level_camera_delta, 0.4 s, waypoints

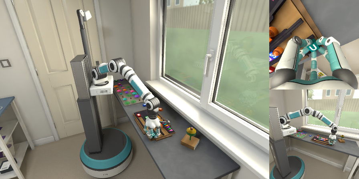R 87 742 828, 0 100 0, -93 0 -38, 28, tips 0 -23 146, 21 -7 146, 13 18 145, -13 17 146, -22 -7 147. Base. Camera 776, -2 42 91, 100 6 0

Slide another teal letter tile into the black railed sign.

R499500501500500500503t500499500i502500500m501501500r499501500l498499500 B500500500
